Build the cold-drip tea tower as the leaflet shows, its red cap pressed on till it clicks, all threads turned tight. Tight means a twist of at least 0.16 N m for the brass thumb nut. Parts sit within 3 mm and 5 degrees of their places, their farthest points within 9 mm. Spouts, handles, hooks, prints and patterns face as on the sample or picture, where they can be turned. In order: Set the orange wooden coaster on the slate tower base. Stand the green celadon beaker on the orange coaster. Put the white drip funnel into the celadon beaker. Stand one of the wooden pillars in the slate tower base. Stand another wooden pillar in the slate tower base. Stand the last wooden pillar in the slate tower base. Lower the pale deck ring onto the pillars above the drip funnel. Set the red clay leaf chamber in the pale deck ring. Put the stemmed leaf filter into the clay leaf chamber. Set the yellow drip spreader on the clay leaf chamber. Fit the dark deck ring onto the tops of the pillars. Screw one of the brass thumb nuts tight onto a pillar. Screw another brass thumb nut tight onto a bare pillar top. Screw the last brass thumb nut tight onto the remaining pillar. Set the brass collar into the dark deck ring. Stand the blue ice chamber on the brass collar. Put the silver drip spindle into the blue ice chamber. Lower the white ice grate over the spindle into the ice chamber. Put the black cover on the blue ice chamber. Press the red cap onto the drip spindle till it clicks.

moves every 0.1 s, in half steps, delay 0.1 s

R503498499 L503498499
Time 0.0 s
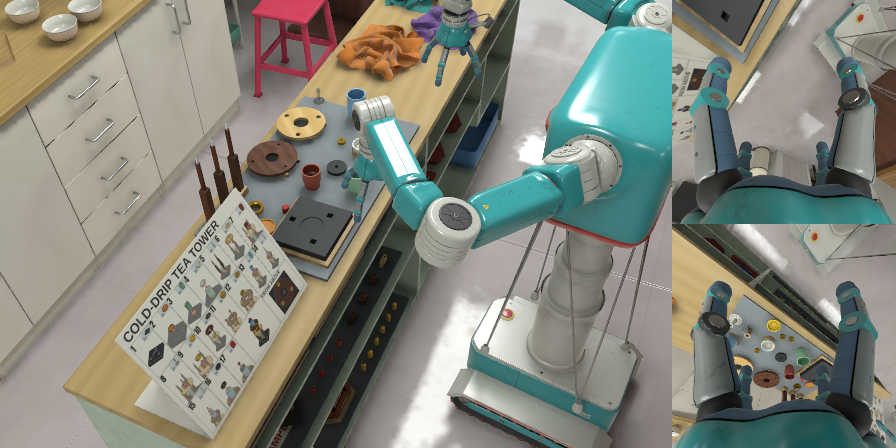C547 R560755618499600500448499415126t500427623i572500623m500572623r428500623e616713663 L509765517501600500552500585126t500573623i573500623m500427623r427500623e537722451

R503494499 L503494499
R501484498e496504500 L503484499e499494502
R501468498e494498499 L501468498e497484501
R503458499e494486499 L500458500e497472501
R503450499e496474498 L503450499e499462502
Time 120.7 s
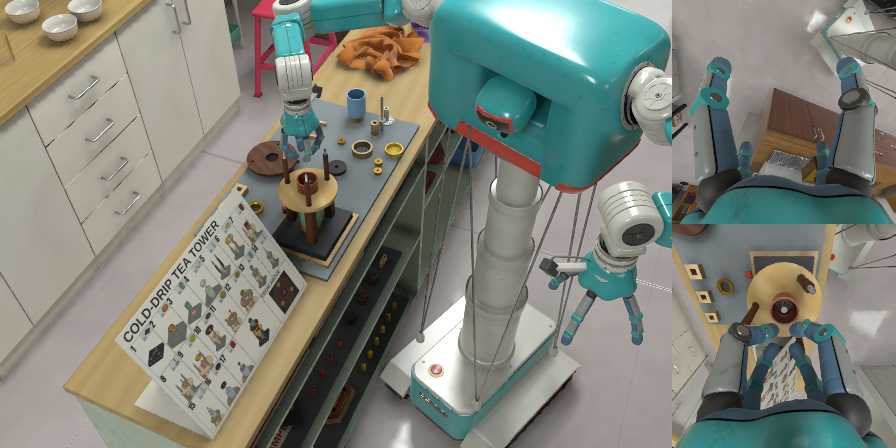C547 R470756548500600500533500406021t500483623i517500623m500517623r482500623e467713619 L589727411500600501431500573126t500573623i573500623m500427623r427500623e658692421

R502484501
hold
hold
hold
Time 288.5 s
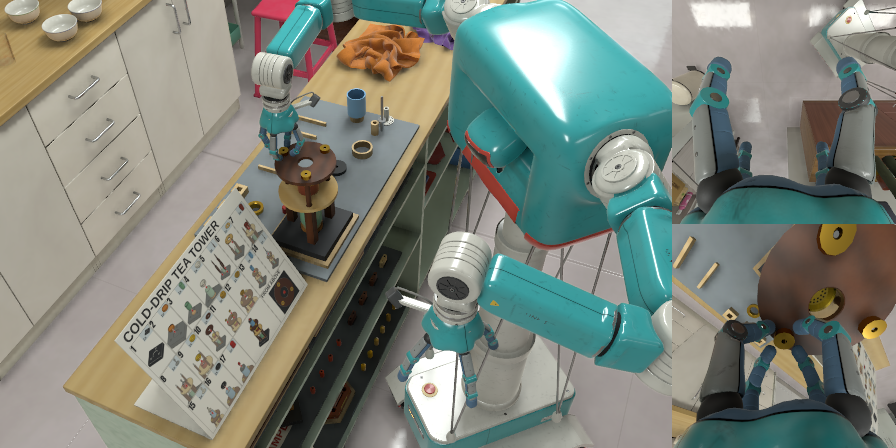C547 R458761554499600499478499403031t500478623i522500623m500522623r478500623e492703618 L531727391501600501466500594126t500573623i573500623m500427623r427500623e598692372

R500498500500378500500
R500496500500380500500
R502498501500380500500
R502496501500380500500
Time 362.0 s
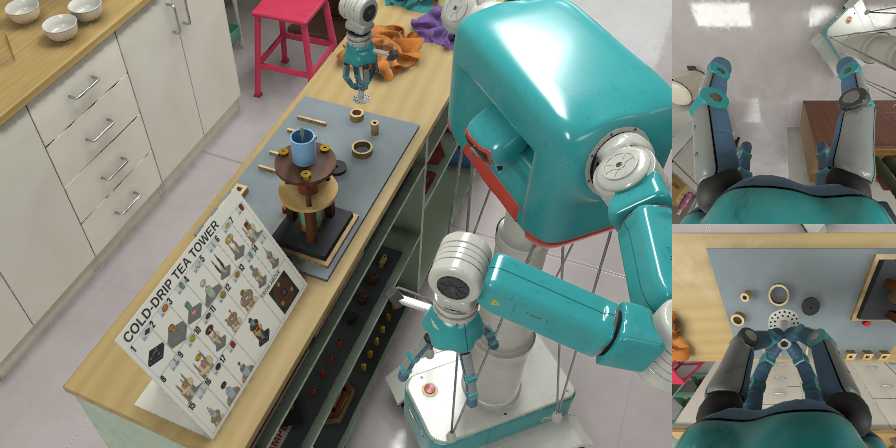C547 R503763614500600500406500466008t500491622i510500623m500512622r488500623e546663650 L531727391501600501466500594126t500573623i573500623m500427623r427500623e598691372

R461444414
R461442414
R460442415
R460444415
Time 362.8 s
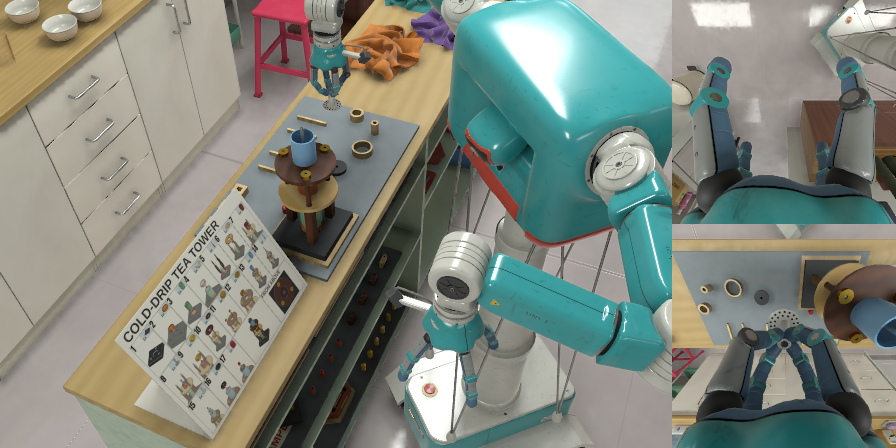C547 R486739578500600499406500466008t500491622i510500623m500512622r488500623e519681645 L531727391501600501466500594126t500573623i573500623m500427623r427500623e598691372

R462444416
R462442416
R463446414
R461450414
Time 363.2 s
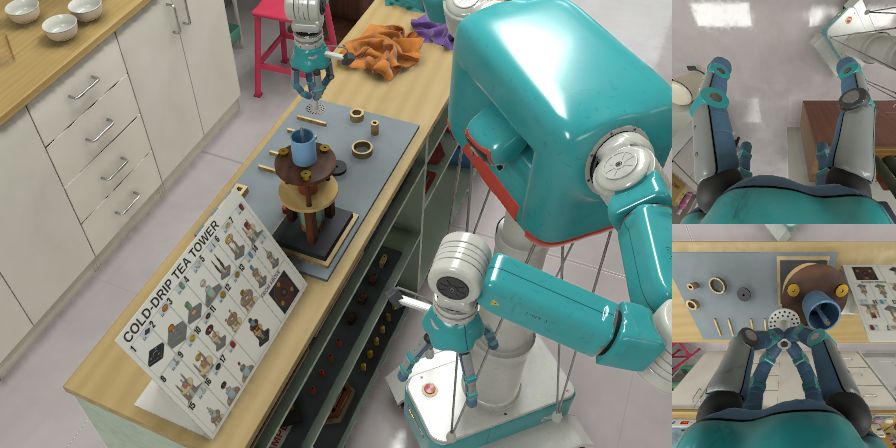C547 R477727560501600499406500466008t500491622i510500623m500512622r488500623e501686630 L531727391501600501466500594126t500573623i573500623m500427623r427500623e598691372

R469474430
R482512460
R493528486
R501516498498500499500
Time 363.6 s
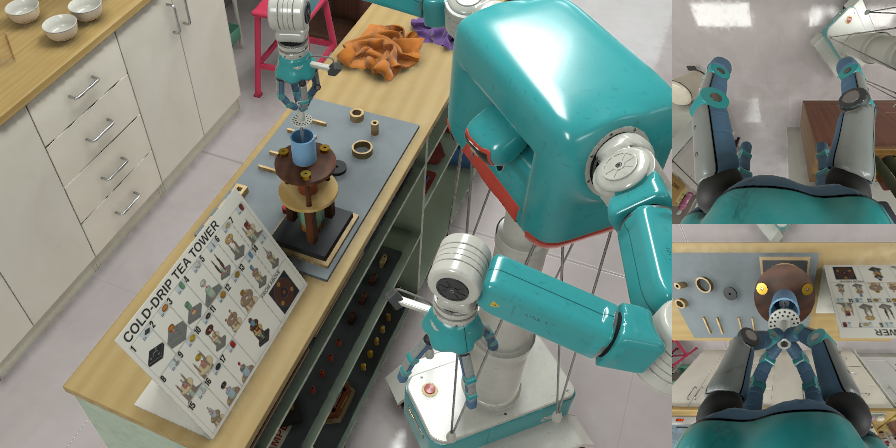C547 R471726547501600499406500467008t500491622i510500623m500512622r488500623e491688615 L531727391501600501466500594126t500573623i573500623m500427623r427500623e598691372

hold
hold
hold
hold
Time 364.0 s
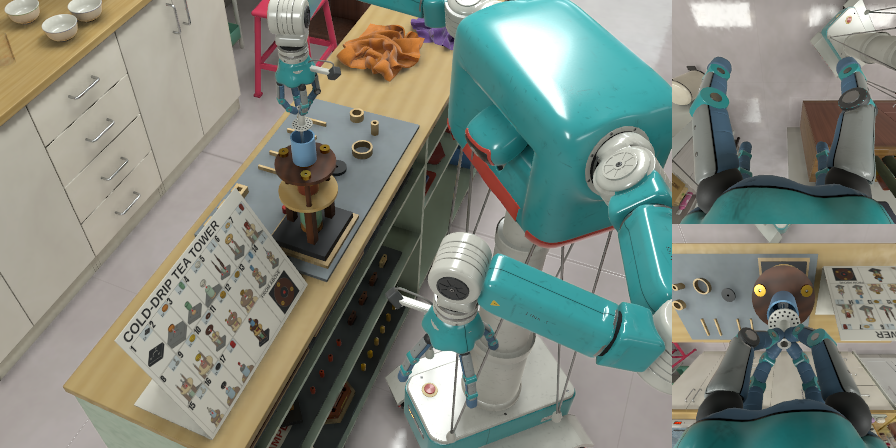C547 R472727547501600499406501467008t500491622i510500623m500512622r488500623e491688615 L531727391501600501466500594126t500573623i573500623m500427623r427500623e598691372

hold
hold
R498506504
R498514506
R499522506
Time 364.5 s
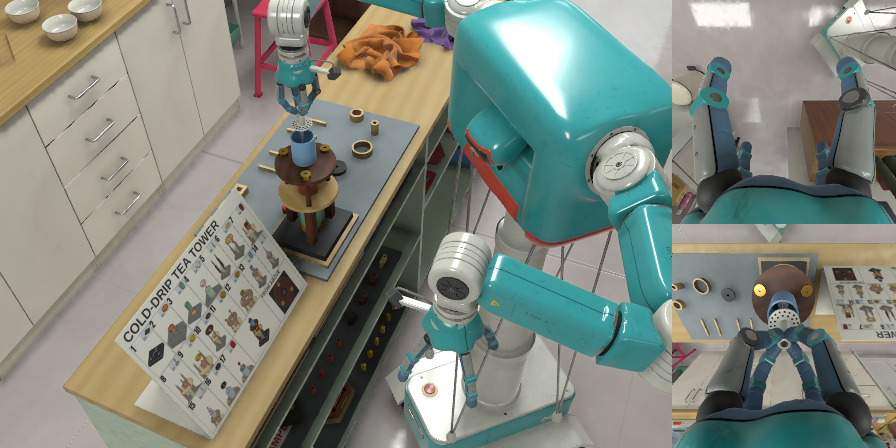C547 R471727547501600499406501466008t500491622i510500623m500512622r488500623e491688616 L531727391501600501466500594126t500573623i573500623m500427623r427500623e598691372

R501528503
R502540501
R503548499
R502552501e501518503
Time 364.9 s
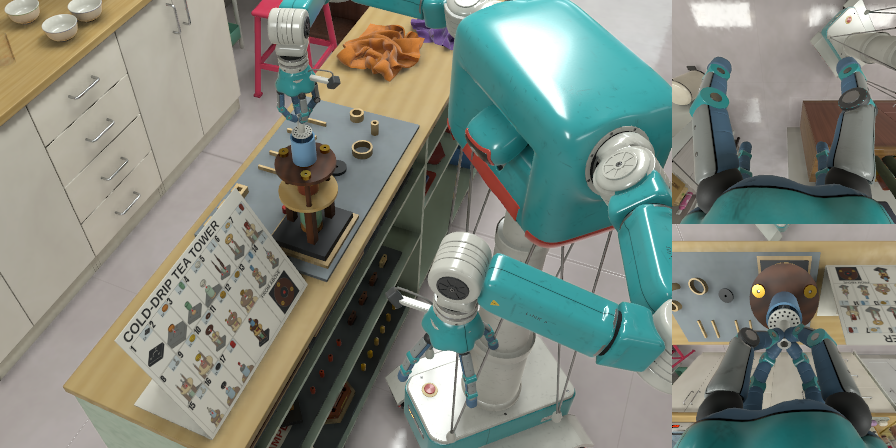C547 R471734548501600499406501467008t500491622i510500623m500512622r488500623e491692617 L531727391501600501466500594126t500573623i573500623m500427623r427500623e598691372

R502548501t500514492m499478486r523500485
R502538501
R503524499
R502510501
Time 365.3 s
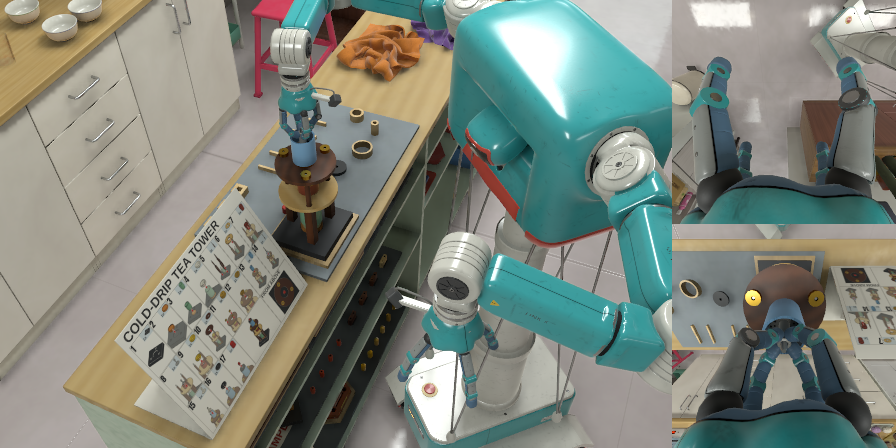C547 R471745548501600499406501467008t500490623i510500623m500512622r488500623e492696617 L531727391501600501466500594126t500573623i573500623m500427623r427500623e598691372

R502502501
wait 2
R502496501t500508496i488500493m500488494r512500493
R502494501t500500499i499500500m500499500r501500500
Rt500499500i501500500m500501500r499500500
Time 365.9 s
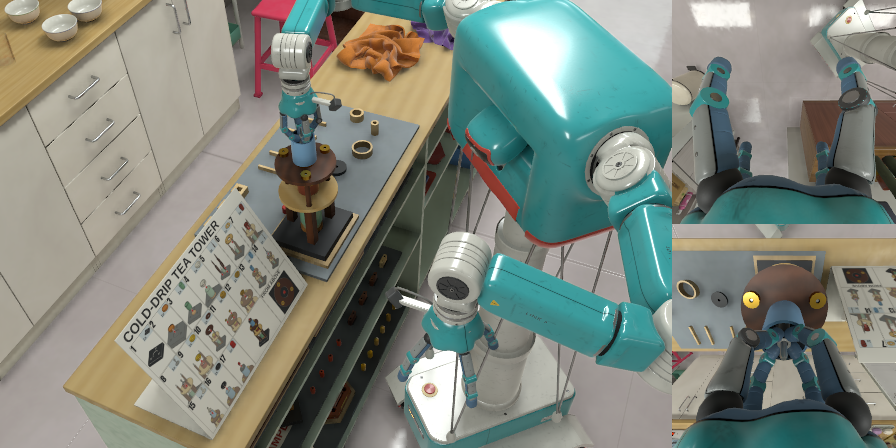C547 R471746548501600499406501467009t500490623i510500623m500512622r488500623e492696617 L531727391501600501466500594126t500573623i573500623m500427623r427500623e598691372

R502494501t500497500i502500500m500503500r498500500
R502492501t500497499i503500499m500503499r497500499
R502490501t500491500i509500500m500508500r492500500
R502484501t500484500i517500500m500516500r484500500
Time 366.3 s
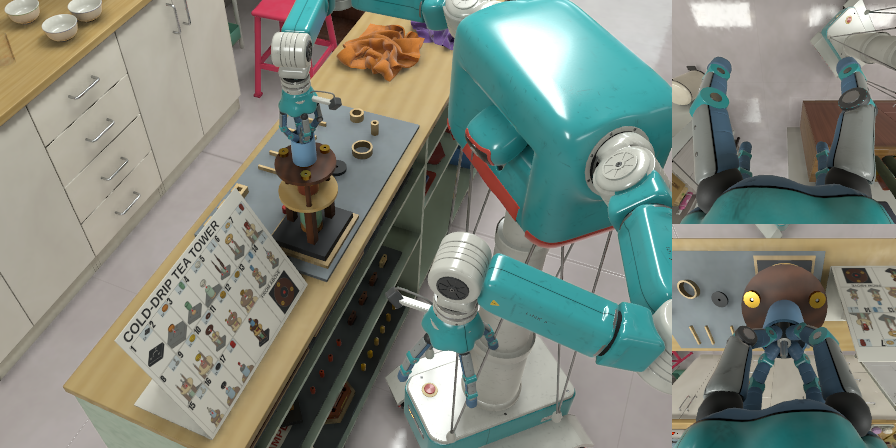C547 R471746548501600499406501467014t500487623i513500623m500515623r486500623e492696617 L531727391501600501466500594126t500573623i573500623m500427623r427500623e598691372

R502480501t500477501i524500501m500523501r477500501
R500476500t500479500i522500500m500521500r479500500
R500470500m500514500
R502452510
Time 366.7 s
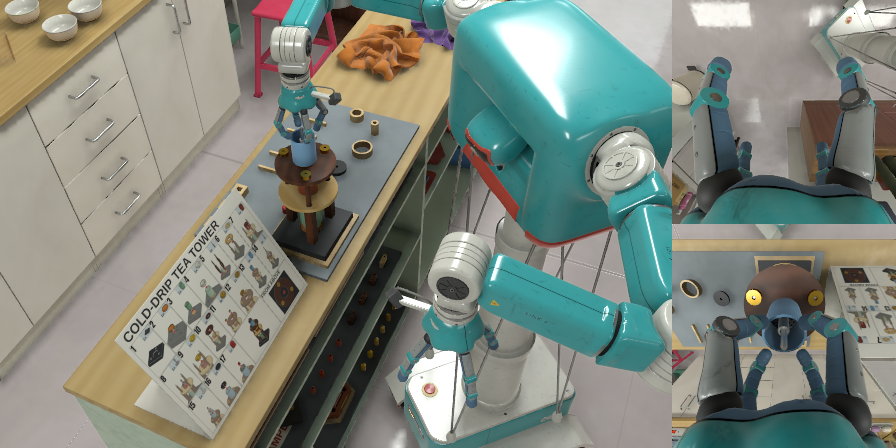C547 R471742548501600499406501467056t500465623i533500624m500534623r466500623e492695617 L531727391501600501466500594126t500573623i573500623m500427623r427500623e598691372

R506444522r497500500
R514480548
R521528572501500503500
R524554586
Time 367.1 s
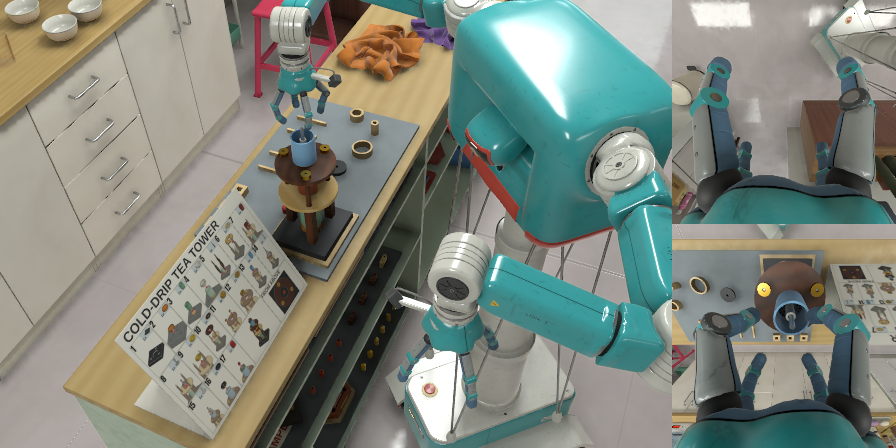C547 R472735553501600499406500467068t500459623i541500623m500541623r459500623e494691621 L531727391501600501466500594126t500573623i573500623m500427623r427500623e598691372

R524558586
R525558585
R524558586
R525558589
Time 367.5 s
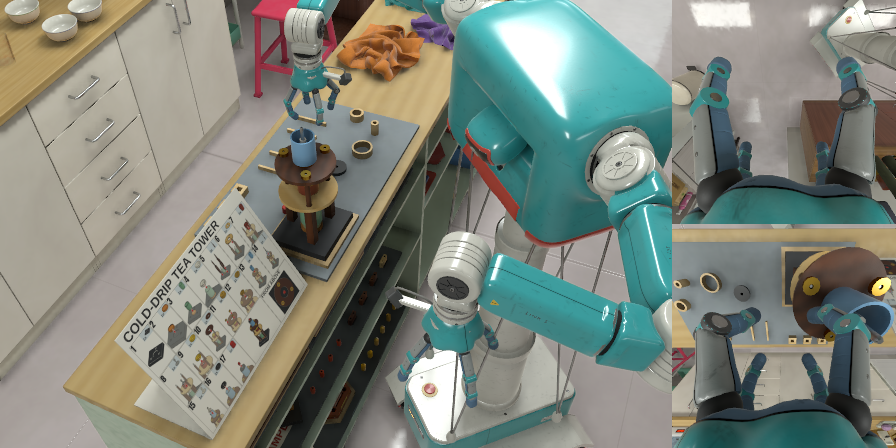C547 R477747571500600499406500467068t500459623i541500623m500541623r459500623e506691637 L531727391501600501466500594126t500573623i573500623m500427623r427500623e598691372

R526558587
R524562582501500503500
R521568577
R521578568
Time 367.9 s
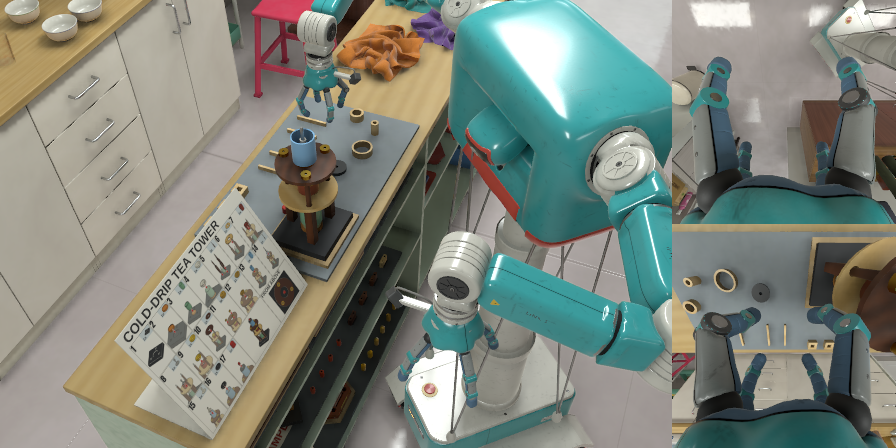C547 R482761589499600499406499467068t500459623i541500623m500541623r459500623e520687647 L531727391501600501466500594126t500573623i573500623m500427623r427500623e598691372

R516586559
R511594544
R509598530
R505602518e478556491
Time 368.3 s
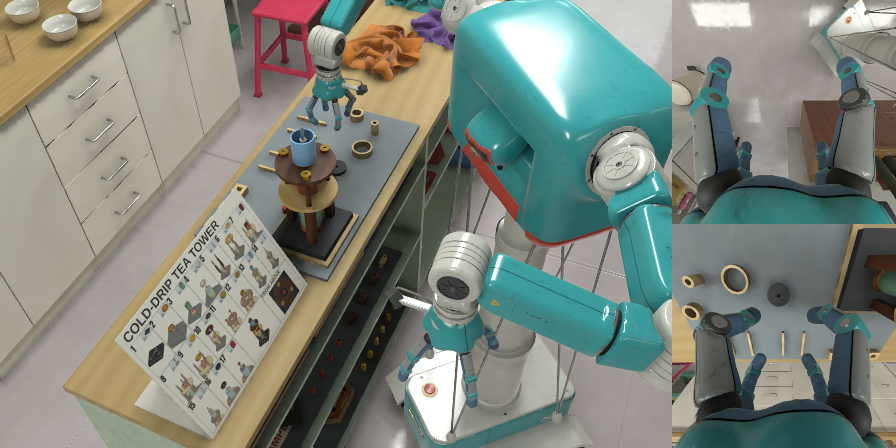C547 R485779601499600499406499467069t500459623i541500623m500541623r459500623e524689650 L531727391501600501466500594126t500573623i573500623m500427623r427500623e598691372

R503604508e477566488 Le500500500
R499604502e477576483
R502600501
R500580500
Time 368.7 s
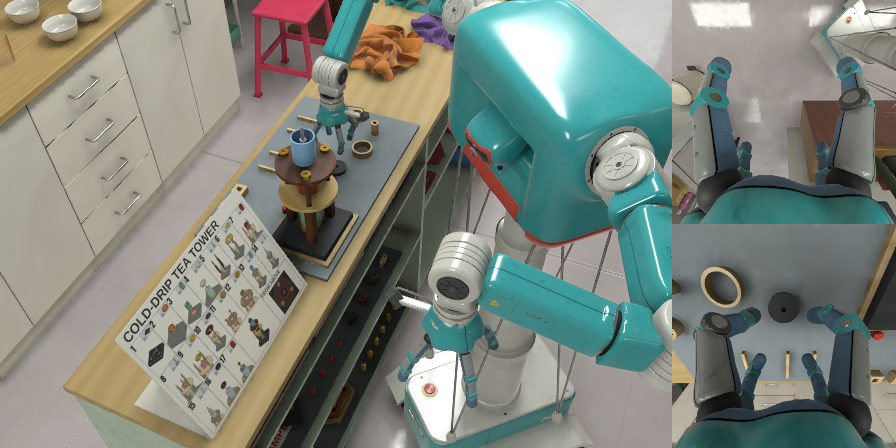C547 R485802603499600499406499467069t500459623i541500623m500541623r459500623e520703648 L531727391501600501466500594126t500573623i573500623m500427623r427500623e598691372

R502556501
R502528501
hold
R500498500
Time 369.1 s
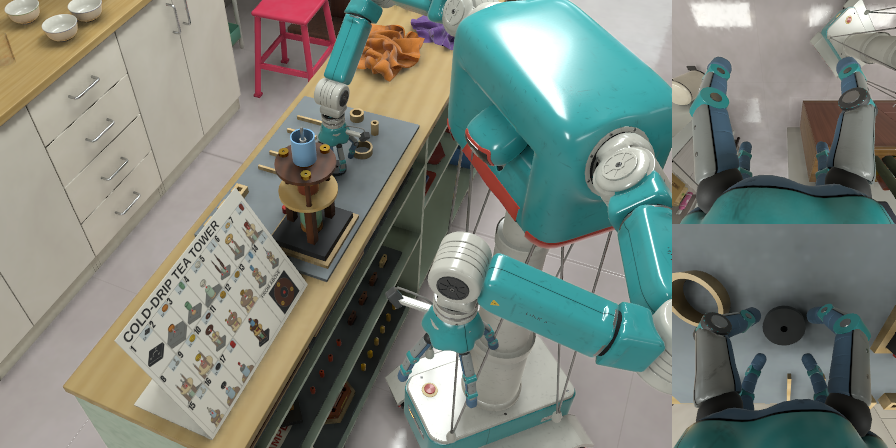C547 R485815604499600499406499467069t500459623i541500623m500541623r459500623e518712645 L531727391501600501466500594126t500573623i573500623m500427623r427500623e598691372

hold
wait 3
R501510498
R503522499500498500500
R504528502
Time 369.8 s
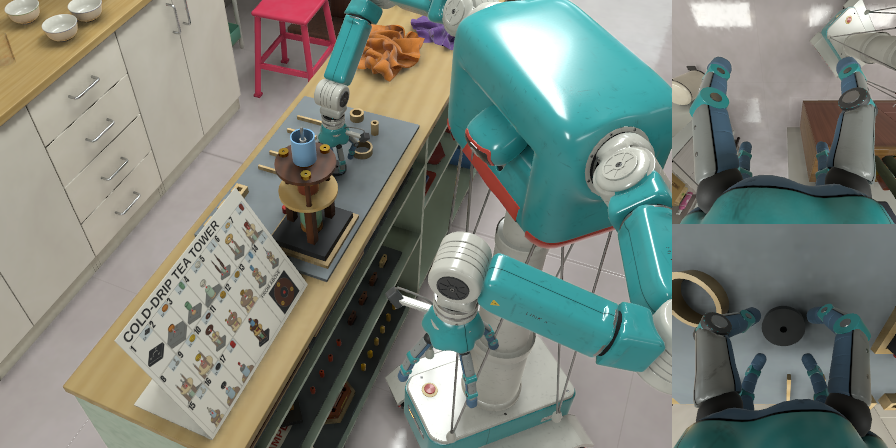C547 R485817603499600499406499467069t500459623i541500623m500541623r459500623e518715645 L531727391501600501466500594126t500573623i573500623m500427623r427500623e598691372

R502526501
R503514499
hold
R502498501
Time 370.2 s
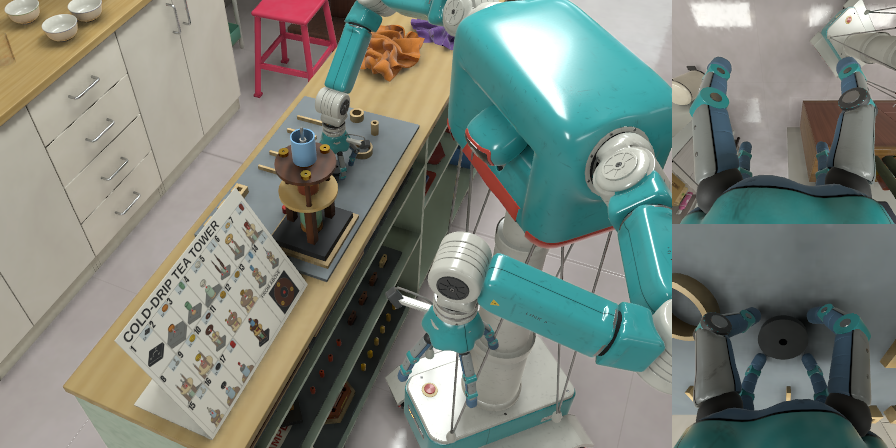C547 R485822603499600499406499466069t500459623i541500623m500541623r459500623e518717644 L531727391501600501466500594126t500573623i573500623m500427623r427500623e598691372

hold
Rt500504500i496500500m500496500r504500500
Rt500505500i495500500m500495500r505500500
Ri495500500r505500500
Rt500505500i495500500m500495500r505500500
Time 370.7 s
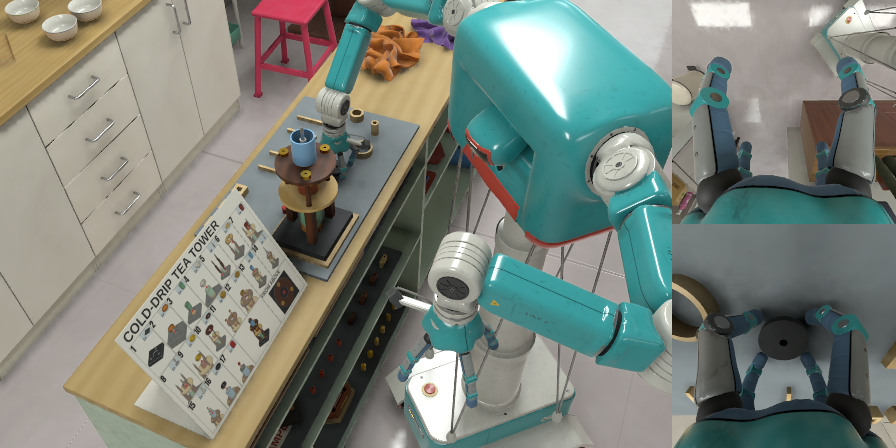C547 R485822603499600499406499466060t500464623i536500623m500537623r463500623e518717644 L531727391501600501466500594126t500573623i573500623m500427623r427500623e598691372

Rt500505500i495500500m500495500r505500500
Rt500505500i495500500m500495500r505500500
Rt500505500i495500500m500495500r505500500
Rt500499500i495500500m500498500r502500500
Rt500504499i494500498m500494498r506500498
Rt500511497i485500495m500484495r516500495
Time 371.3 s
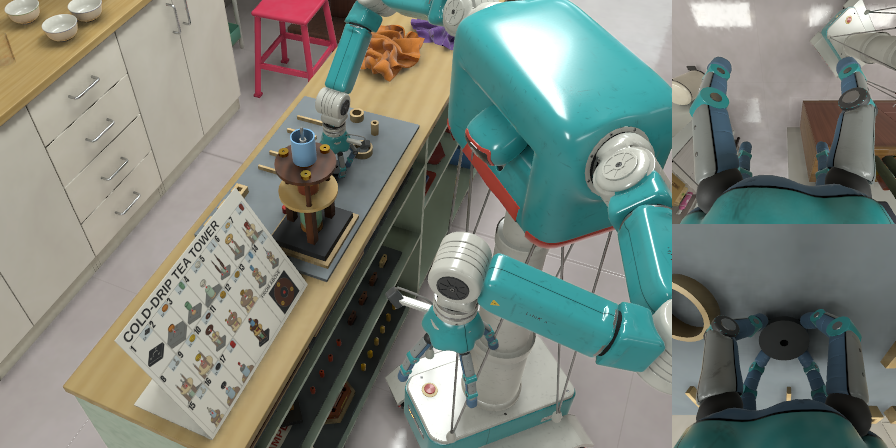C547 R485822603499600499406499466052t500468623i532500624m500533623r467500624e518717644 L531727391501600501466500594126t500573623i573500623m500427623r427500623e598691372

Rt500518494i476500490m500476491r525500490
Ri475500490m500475491r526500490
R500494500t500517493i476500490r525500490
R501478498
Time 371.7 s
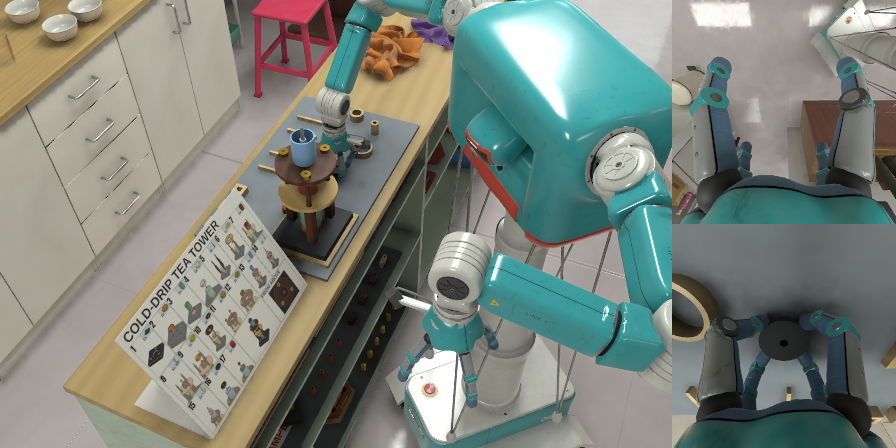C547 R485822603499600499406499466048t500469623i530500623m500531623r469500623e518717644 L531727391501600501466500594126t500573623i573500623m500427623r427500623e598691372

R501454498
R500426500
R502406501
R503396499
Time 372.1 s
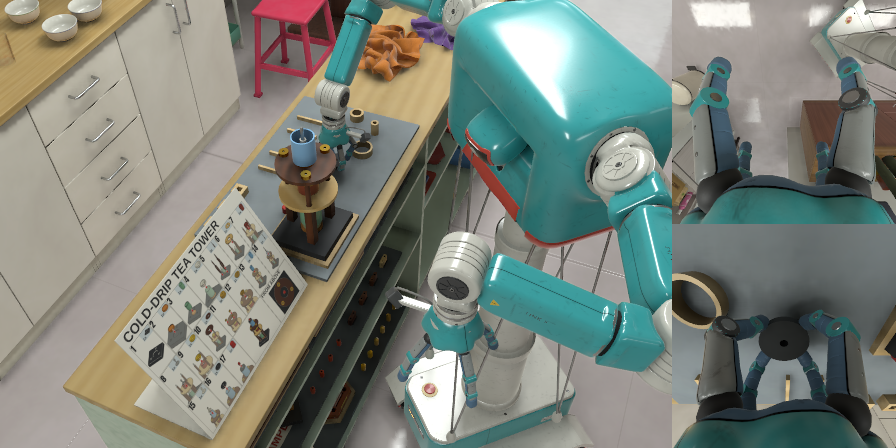C547 R485813603499600499406499466048t500470623i530500623m500531623r469500623e519711646 L531727391501600501466500594126t500573623i573500623m500427623r427500623e598691372

R501394498
R499392493
R497394486
R494398473
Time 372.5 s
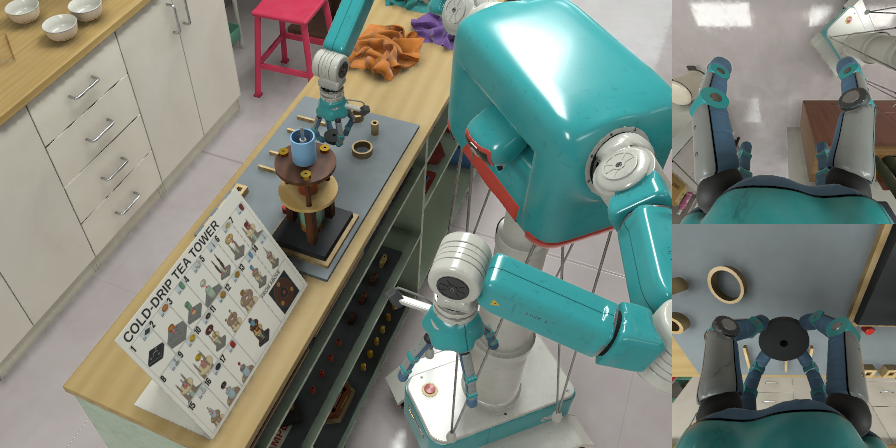C547 R485791602499600499406499466048t500470623i530500623m500531623r469500623e522695649 L531727391501600501466500594126t500573623i573500623m500427623r427500623e598691372

R490402463
R488408451
R486414442
R481422433
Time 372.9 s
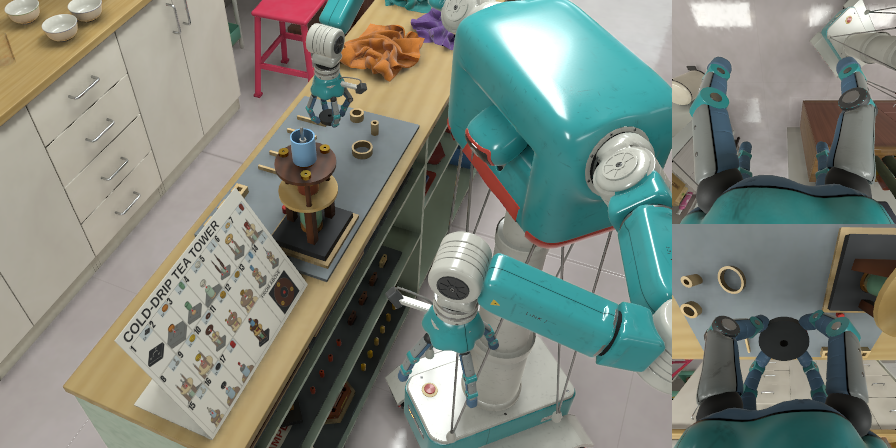C547 R484770595499600500406499466048t500470623i530500623m500531623r469500623e523687649 L531727391501600501466500594126t500573623i573500623m500427623r427500623e598691372

R480426426e454508471
R479430423e445510461
R479432421
R479432421
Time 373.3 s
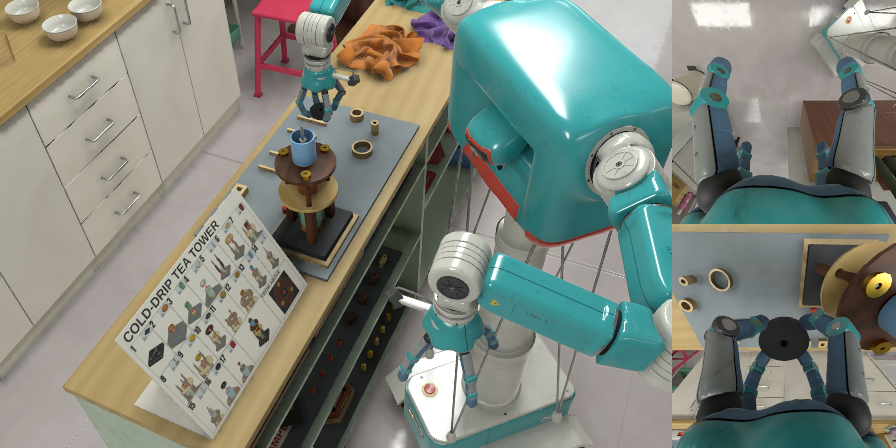C547 R479754580499600500406499466048t500470623i530500623m500531623r469500623e514689643 L531727391501600501466500594126t500573623i573500623m500427623r427500623e598691372

R481432422
R481432422
R481432422
R479436421
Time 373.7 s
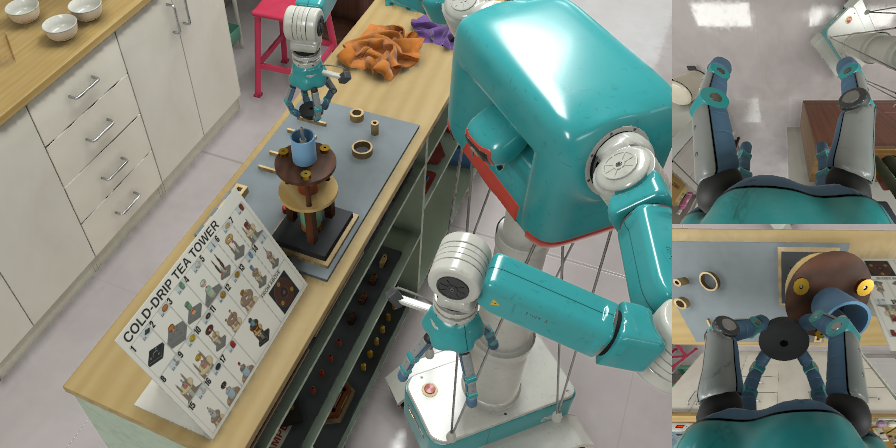C547 R474738561499600500406499466048t500470623i530500623m500531623r469500623e498690627 L531727391501600501466500594126t500573623i573500623m500427623r427500623e598691372

R480448424
R488484447
R496520474
R501522494
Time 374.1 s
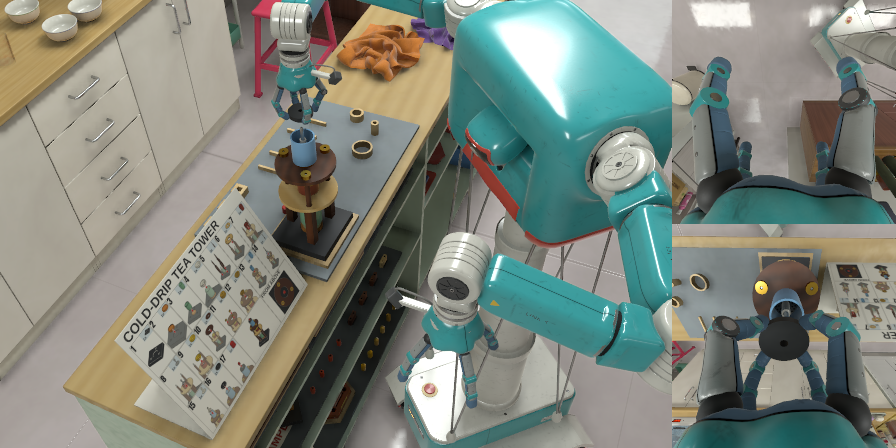C547 R471731548499600500406499466048t500470623i530500623m500531623r469500623e492690617 L531727391501600501466500594126t500573623i573500623m500427623r427500623e598691372

R502508501
hold
hold
hold
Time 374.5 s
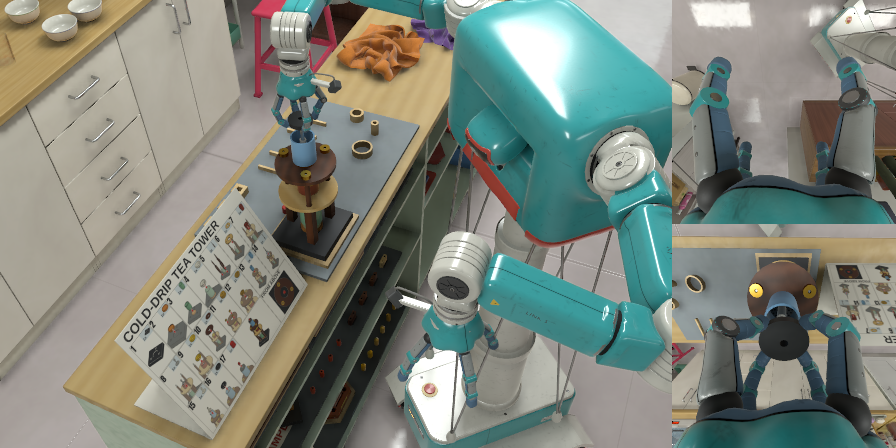C547 R471734547499600500406499466048t500470623i530500623m500531623r469500623e491692616 L531727391501600501466500594126t500573623i573500623m500427623r427500623e598691372

hold
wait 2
R502506505500502500500
R503518508
R502522505
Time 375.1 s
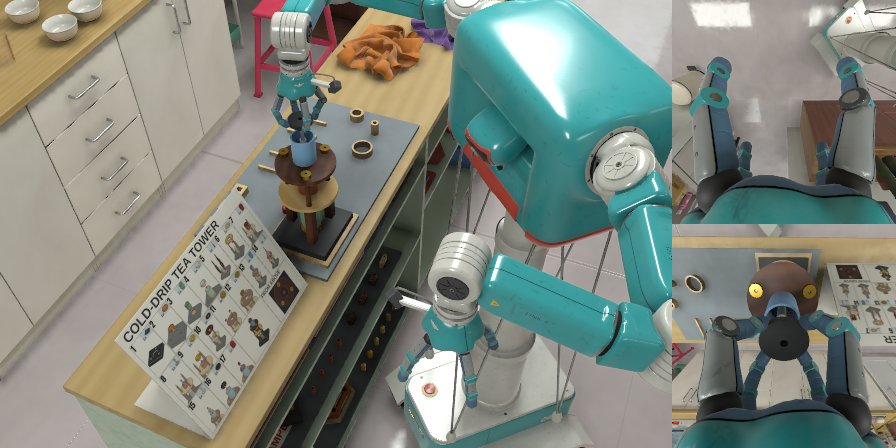C547 R471735547499600500406499466048t500470623i530500623m500531623r469500623e491692616 L531727391501600501466500594126t500573623i573500623m500427623r427500623e598691372

R502522501
R503522499
R502522501
R502522501
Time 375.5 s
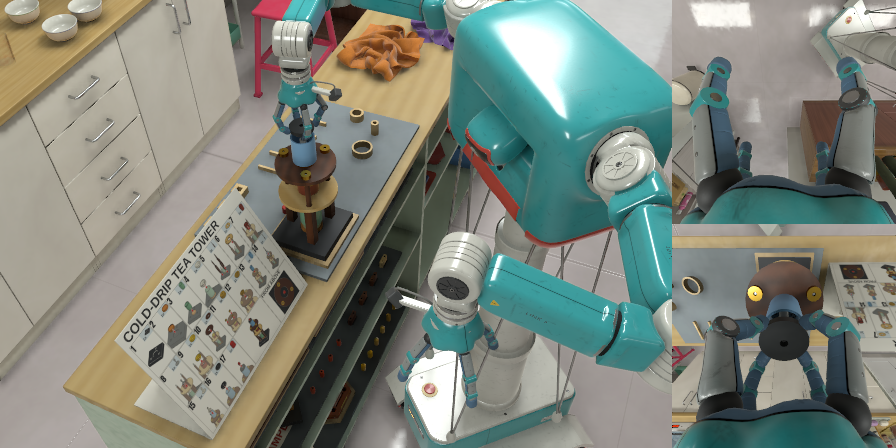C547 R471740548499600500406499467048t500470623i530500623m500531623r469500623e492694617 L531727391501600501466500594126t500573623i573500623m500427623r427500623e598691372

R502520501
R502512501
hold
hold
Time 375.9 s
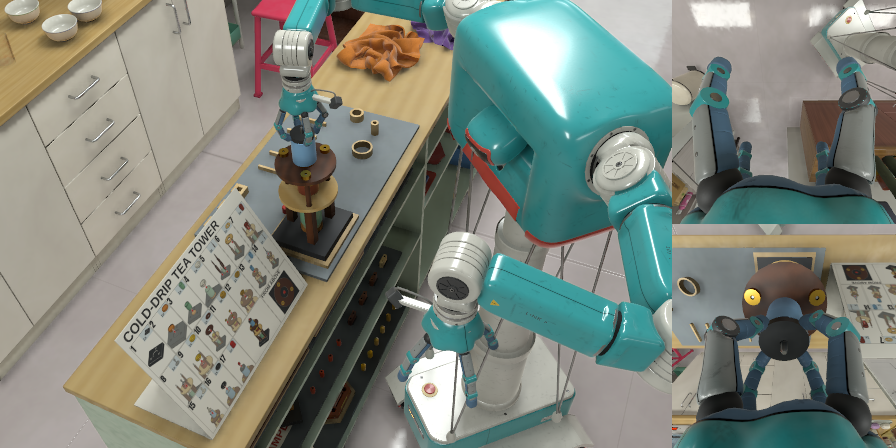C547 R471745548499600500406499467048t500470623i530500623m500531623r469500623e492697617 L531727391501600501466500594126t500573623i573500623m500427623r427500623e598691372

Rt500512496i482500494m500481494r519500494
Rt500504499i494500499m500493499r507500499
R502496501t500499500i501500500m500501500r499500500
Rt500498500i502500500m500502500r498500500
Rt500497500i503500500m500503500r497500500
Rt500496500i504500500m500504500r496500500
Rt500495500i506500500m500505500r495500500
hold
Rt500497500i503500500
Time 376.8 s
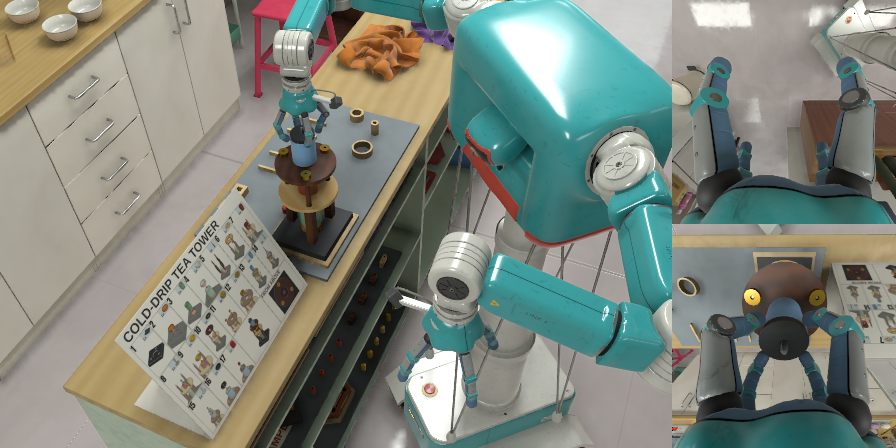C547 R471745548499600500406499467059t500464623i536500623m500536623r464500623e492697617 L531727391501600501466500594126t500573623i573500623m500427623r427500623e598691372

hold
R502494501
R502484501
R502470501
R502466501e499478497 Le500502500
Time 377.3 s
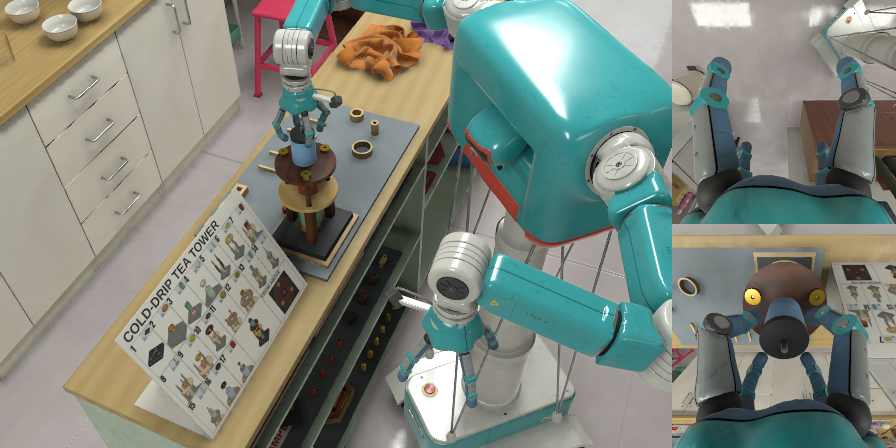C547 R471743548499600499406499467064t500461623i538500623m500538623r462500623e492695617 L531727391501600501466500594126t500573623i573500623m500427623r427500623e598691372

R502468501
R502480501
R502490501
hold
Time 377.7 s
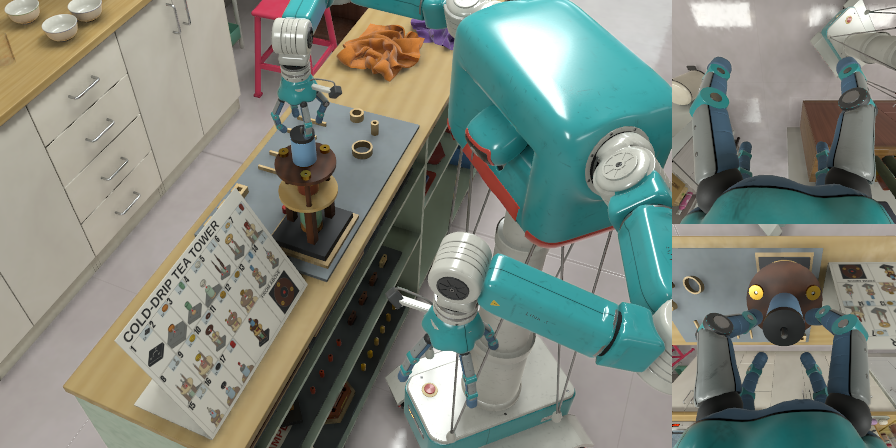C547 R471738548499600500406499467064t500461623i538500623m500538623r462500623e492692617 L531727391501600501466500594126t500573623i573500623m500427623r427500623e598691372

hold
Rt500508500i510500500m500493500r507500500
Rt500508501m500495501r505500501
Rt500508501i510500500m500495501r505500501
